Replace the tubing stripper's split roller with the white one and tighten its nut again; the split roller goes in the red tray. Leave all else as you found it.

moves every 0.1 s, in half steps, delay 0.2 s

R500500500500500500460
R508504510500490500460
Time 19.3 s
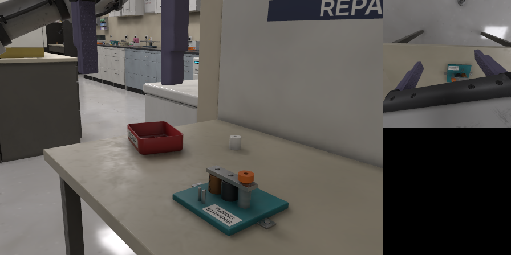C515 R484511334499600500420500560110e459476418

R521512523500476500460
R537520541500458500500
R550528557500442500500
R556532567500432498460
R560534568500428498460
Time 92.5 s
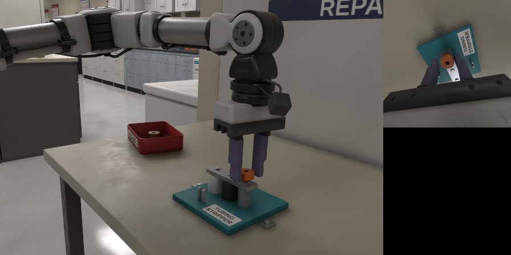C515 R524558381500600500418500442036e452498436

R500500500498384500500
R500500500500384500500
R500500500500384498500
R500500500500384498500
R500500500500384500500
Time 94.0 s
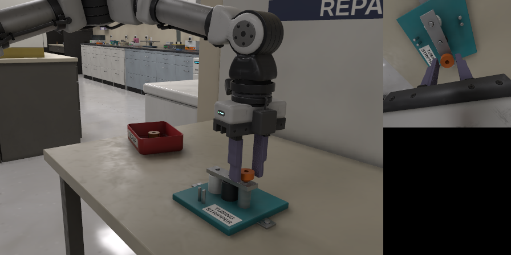C515 R524558381500600500583500556036e451482432

R500500500500500500464
hold
hold
hold
hold
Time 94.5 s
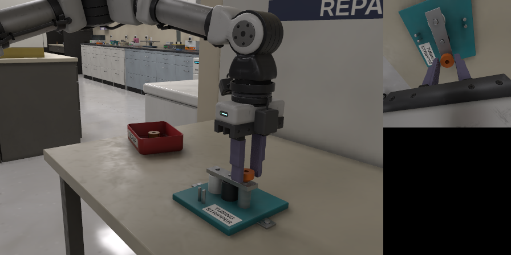C515 R524558381500600500582500558027e451483432

hold
R500500500500508500500
R500500500500546500500
R500500500502588500500
R500500500502612500500
R500500502502616502500
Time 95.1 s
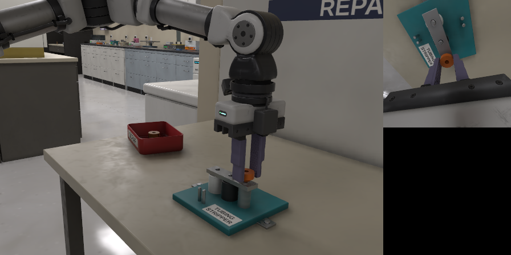C515 R524558381500600500592500538027e451485433

R500500502502616500500
R502500502502616500500
R502500502502616500500
R502500500502616500500
R504500500502616500500
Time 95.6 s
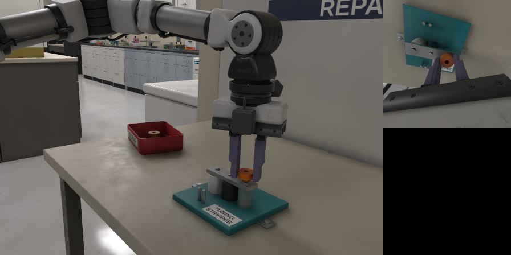C515 R524558381500600500586500448027e451489435

R504500500502616500500
R504500500502616500500
R504500500502616500500
R504500498502616500500
R504500498502616500500
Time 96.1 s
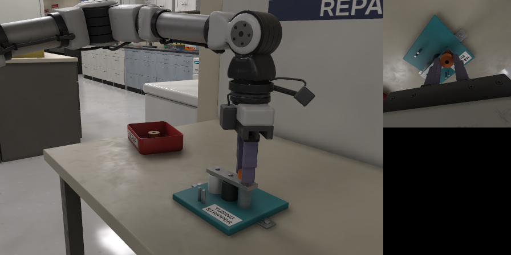C515 R524558381500600499488499401027e452495436

R504500498502616500500
R504500496502616500500
R504500496500618500500
R504500496500618500500
R502500496500616500500
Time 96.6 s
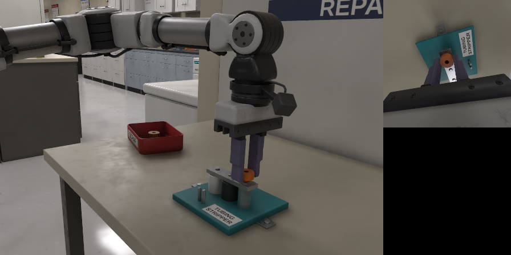C515 R524558382499600500408499460027e452498436

R502500496500616500500
R502500496500616500500
R500500496500618500500
R500500496500618500500
R500500496500616502500
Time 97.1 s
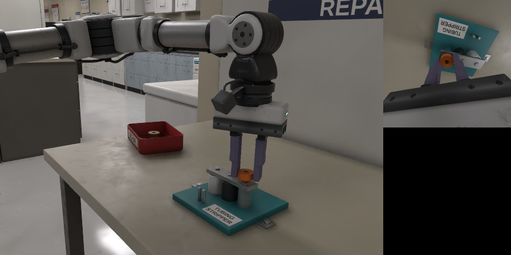C515 R524558381500600500414500551027e453501437

R500500496502616502500
R498500496502616500500e502514500
R498500498502616500500
R498500498502610500510
R498500500502570500509
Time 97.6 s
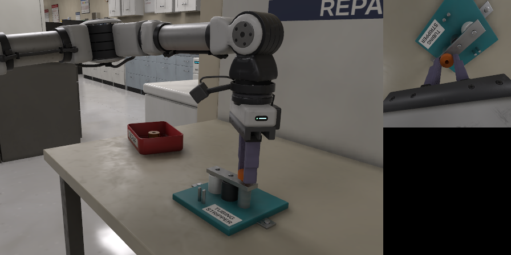C515 R524558381500600500501500600027e453504437

R498500500502528500500
hold
hold
R500498500
hold
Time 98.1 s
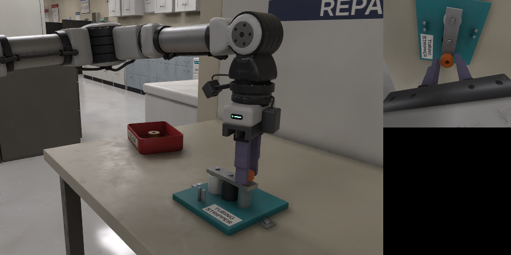C515 R524558381500600499552500586036e453505437

hold
hold
R500500500500454500500
R500500500500406500500
R500500500500384500500
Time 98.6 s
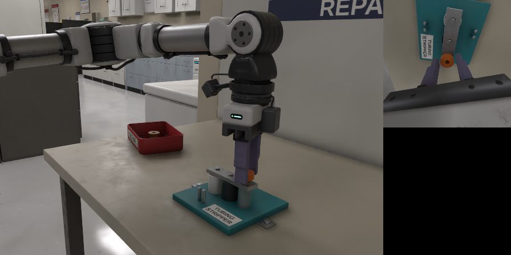C515 R524558381500600500549500587036e453505437

R500502500498384500500
R500500500498384500500
R500500500500384500500
R500500500500384500500
R500500500500384498500e500498500
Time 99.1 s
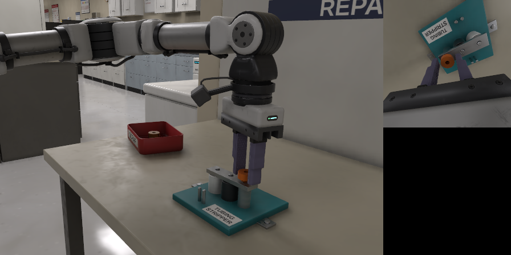C515 R524558381500600500451500587036e453502437

R500500500498384498500
R500500500498384498500
R500500500498384500500
R500500500500384500500
R500500500500384500500
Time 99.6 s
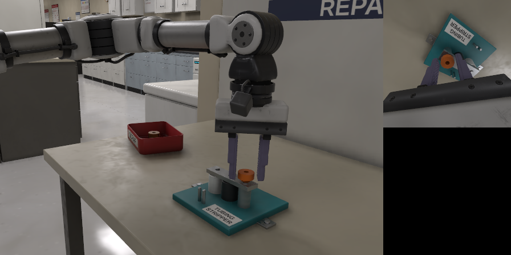C515 R524558381500600500400500501036e453501437

R500500500500384500500
R500500500498384498500
R500500500498384498500
R500500500500384500500
R500500500500384500500
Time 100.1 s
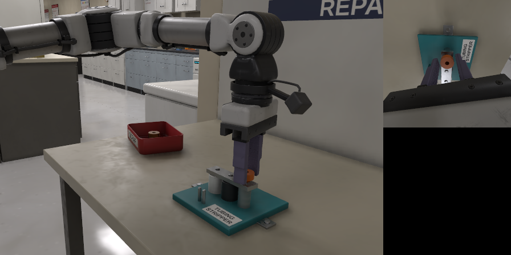C515 R524558381500600500449500414036e452497436

R500500500500384498500
R500498500498384498500
R500500500498384500500
R500500500500384500500
R500500498500384500500
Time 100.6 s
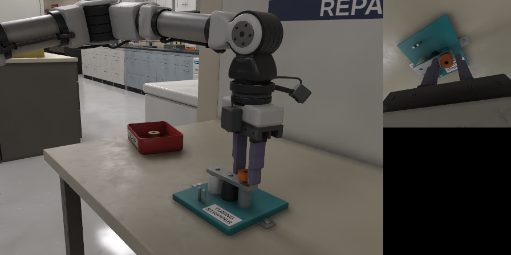C515 R524558381500600500549499413036e452493435

R500500500500384500500
R500500500498384500500
R500500500498384498500e498484496
R500500500500384498500
R500500500500392500500
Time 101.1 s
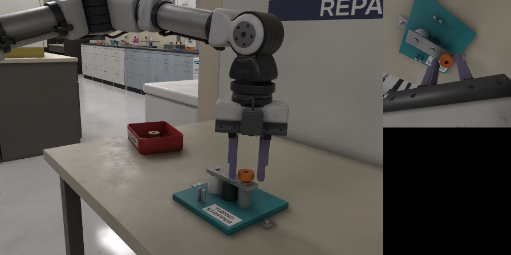C515 R524558381500600500600500499036e451487434

R500500500500430500500
hold
hold
R500500500500500500464
hold
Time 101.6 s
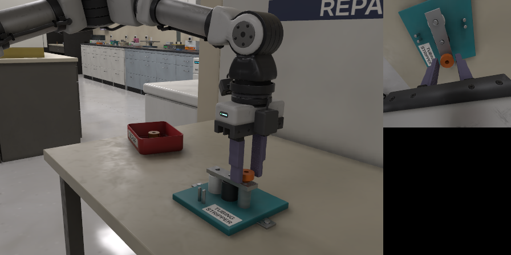C515 R524558381500600500582500558036e451484432

hold
hold
hold
hold
R500500500500508500500
R500500500500548500500
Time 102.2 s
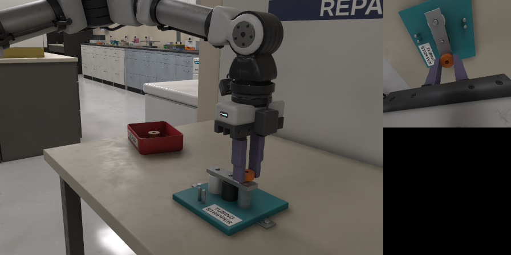C515 R524558381500600500582500558025e451484432

R500500500500590500500
R500500500500610502500
R500500500500614502500
R502500500502616500500
R502500500502616500500
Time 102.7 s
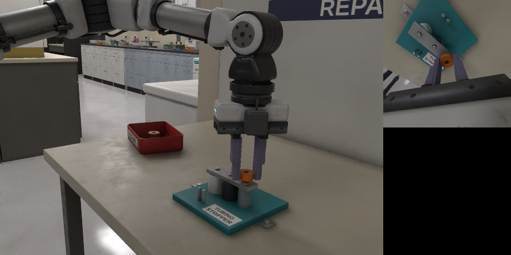C515 R524558381500600500600500498025e451487434

R502500500502616502500
R502500500502616500500
R502500500502616500500
R502500500502616500500
R504500500502616500500
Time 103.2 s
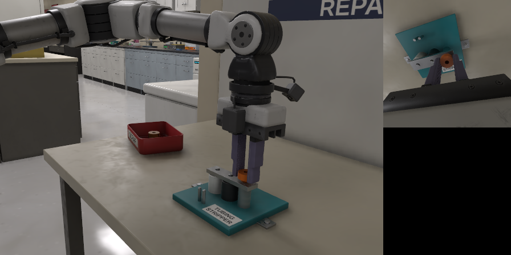C515 R524558381500600500549500413025e452492435

R504500500502616500500
R504500498502616500500
R504500498502618500500
R504500498502618500500
R504500498500616498500
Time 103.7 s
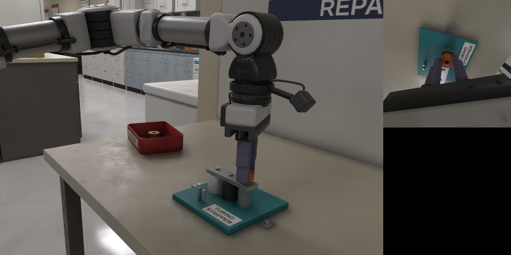C515 R524558381499600500440499420025e452497436

R502500498500616498500
R502500496500616500500
R502500496500616500500
R502500496500616500500
R502500496500618500500
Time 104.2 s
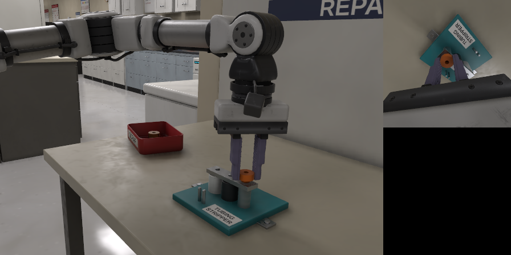C515 R524558381500600500401500512025e453500437

R500500496500618500500
R500500496502616500500
R500500498502616500500e502514500
R500500498502616500500
R500500498502616500500
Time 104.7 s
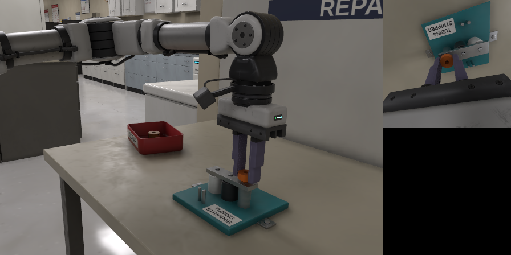C515 R524559381500600500451500587025e453502437

R500500498502616500500
R500500498502610500511
R500500498502570500500
R500500500502528500500
hold
